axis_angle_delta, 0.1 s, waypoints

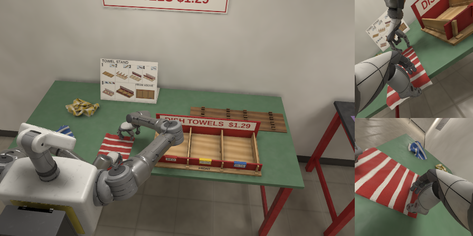R 679 -67 42, 2 5 -100, 12 99 5, 39, tips 14 23 135, 25 78 135, 6 78 135, -11 43 71. L 459 -68 40, 7 -1 -100, -100 3 -7, 51, tips 13 -17 134, 24 -85 135, 7 -85 135, -11 -43 70. Base. Camera -454 -491 1363, 71 7 -70, 11 -99 1

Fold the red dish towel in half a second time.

right position: -2.1 -0.7 1.3; rotation: 0.20 -0.18 -0.96 9.5; gripper: 5.9; thumb: -0.2 -1.1 0.0; index: 0.0 1.2 0.0; middle: 0.0 1.2 0.0; ring: 0.0 0.0 0.0
left position: -0.3 1.6 1.0; rotation: -0.32 -0.95 0.00 4.5; gripper: 6.9; thumb: -0.1 0.9 0.0; index: 0.1 -0.9 0.0; middle: 0.0 -0.9 0.0; ring: 0.0 0.0 0.2
base: 0.0 0.0 0.0
